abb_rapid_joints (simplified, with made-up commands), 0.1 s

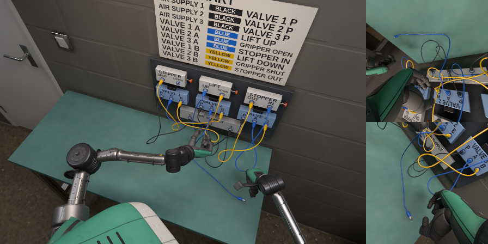R joints 91 73 -69 114 82 -73 18, 511 -265 117, -13 -6 -99, 92 37 -14, 12, tips 17 28 107, 17 66 108, 6 43 74, -10 41 66, -21 39 59. L joints 103 28 -79 110 42 -68 -74, 608 -32 252, 100 0 0, 0 59 81, 29, tips 15 -25 124, 23 -69 125, 6 -68 125, -10 -40 66, -21 -39 60. Torso joints 181. Base. Camera 47 -154 1104, 56 21 -80, 34 -94 -1
T_ROB_R: MoveAbsJ [91.4,72.9,-69.5,113.6,82.3,-73.5,18.4], v10, fine, tool0;
T_ROB_R: g_MoveTo 12.1;
T_ROB_R: Set_thumb [17.1,27.7,106.6];
T_ROB_R: Set_index [17.5,66.2,107.8];
T_ROB_R: Set_middle [6.5,43.4,74.3];
T_ROB_R: Set_ring [-10.1,40.5,65.6];
T_ROB_R: Set_little [-21.1,39.5,59.2];
T_ROB_L: MoveAbsJ [103.3,28.1,-79.4,109.8,41.8,-68.5,-73.6], v10, fine, tool0;
T_ROB_L: g_MoveTo 29.0;
T_ROB_L: Set_thumb [14.9,-24.8,124.3];
T_ROB_L: Set_index [23.3,-69.0,125.2];
T_ROB_L: Set_middle [6.1,-68.5,125.3];
T_ROB_L: Set_ring [-9.6,-39.9,65.7];
T_ROB_L: Set_little [-21.3,-39.4,59.5];
Set_torso [180.8];
Set_base [0.0,0.0,0.0];

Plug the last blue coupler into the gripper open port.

T_ROB_R: MoveAbsJ [88.4,75.8,-71.0,119.1,73.5,-69.7,31.4], v300, fine, tool0;
T_ROB_R: g_MoveTo 12.2;
T_ROB_R: Set_thumb [17.0,27.0,106.4];
T_ROB_R: Set_index [17.5,66.0,107.7];
T_ROB_R: Set_middle [6.5,44.0,74.1];
T_ROB_R: Set_ring [-10.1,40.6,65.7];
T_ROB_R: Set_little [-21.5,39.5,58.4];
T_ROB_L: g_MoveTo 29.2;
T_ROB_L: Set_thumb [15.0,-24.6,124.3];
T_ROB_L: Set_index [23.3,-68.9,125.2];
T_ROB_L: Set_middle [6.1,-69.2,125.3];
T_ROB_L: Set_little [-21.1,-39.4,59.6];
